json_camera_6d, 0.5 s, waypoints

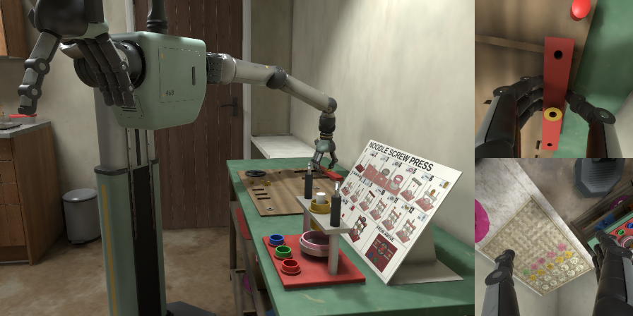R -227 -85 509, 0 97 22, 49 -20 85, 126, tips 0 -75 145, 23 74 147, 0 74 147, -23 74 147. L 417 53 1694, 0 97 23, 97 -5 22, 30, tips 0 25 144, 23 -23 146, 0 -22 147, -23 -23 146. Base. Camera 469, -1 -98 -22
{"right": {"position": [-0.227, -0.085, 0.509], "rotation": [-0.874, -0.104, 0.475, 0.486, -0.197, 0.851], "gripper": 0.126, "thumb": [0.000, -0.075, 0.145], "index": [0.023, 0.074, 0.147], "middle": [0.000, 0.074, 0.147], "ring": [-0.023, 0.074, 0.147]}, "left": {"position": [0.417, 0.053, 1.694], "rotation": [-0.225, -0.222, 0.949, 0.974, -0.052, 0.219], "gripper": 0.030, "thumb": [0.000, 0.025, 0.144], "index": [0.023, -0.023, 0.146], "middle": [0.000, -0.022, 0.147], "ring": [-0.023, -0.023, 0.146]}, "base": [0.000, 0.000, 0.000]}

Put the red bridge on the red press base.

{"right": {"position": [-0.227, -0.085, 0.509], "rotation": [-0.874, -0.105, 0.475, 0.486, -0.198, 0.851], "gripper": 0.126, "thumb": [0.000, -0.075, 0.145], "index": [0.023, 0.074, 0.147], "middle": [0.000, 0.074, 0.147], "ring": [-0.023, 0.074, 0.147]}, "left": {"position": [0.415, 0.037, 1.685], "rotation": [-0.225, -0.222, 0.949, 0.974, -0.054, 0.219], "gripper": 0.015, "thumb": [0.000, 0.001, 0.134], "index": [0.023, -0.009, 0.142], "middle": [0.000, -0.008, 0.142], "ring": [-0.023, -0.009, 0.142]}, "base": [0.000, 0.000, 0.000]}
